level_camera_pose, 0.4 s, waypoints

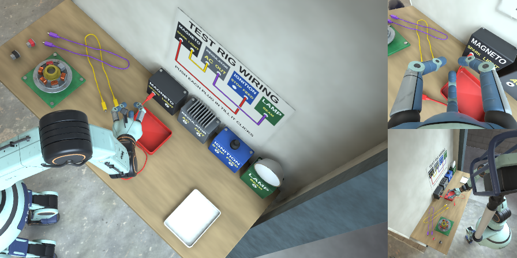R 14 1370 576, 6 44 90, 93 31 -21, 28, tips 0 -22 147, 18 11 147, -19 11 146. Base. Camera 1476, 15 92 35, 99 -16 0
R503843394506544590593531479028t500500500i500500500m500500500 B500500500

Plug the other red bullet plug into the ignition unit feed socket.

R499844390460550577584554509028
